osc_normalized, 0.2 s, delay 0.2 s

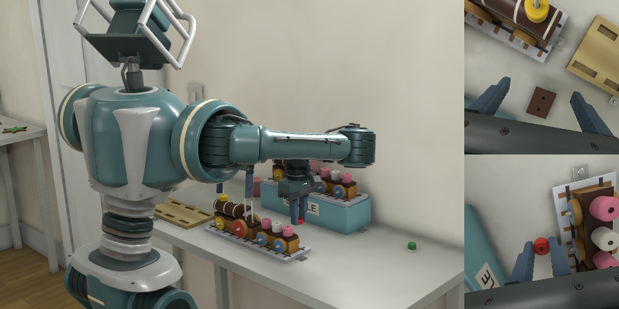R 424 -154 65, 0 0 -100, -99 10 0, 23. L 451 110 82, -17 -3 -99, -17 99 0, 92. Base. Camera -914 -1175 762, 70 66 -29, 67 -74 -6

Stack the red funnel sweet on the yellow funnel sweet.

[-0.080, 0.289, 0.138, 0.000, 0.000, 0.000, 0.66, 0.141, 0.105, 0.019, 0.041, -0.084, 0.221, -0.78, 0.000, 0.000, 0.000]
